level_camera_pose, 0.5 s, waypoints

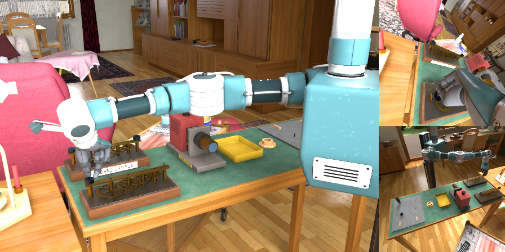R -269 457 895, -1 100 1, 4 -1 100, 0, tips 23 54 118, 25 59 127, 2 48 121, -10 43 56, -22 41 51. Base. Camera 553, 0 34 94, 100 1 0
R433614474499600501504499600000t500500500i500500500m500500500r500500500l500500500 B500500500

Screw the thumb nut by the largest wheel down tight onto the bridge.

R433614474499600501504500600000t497517489i494476489m503491495 B500500501
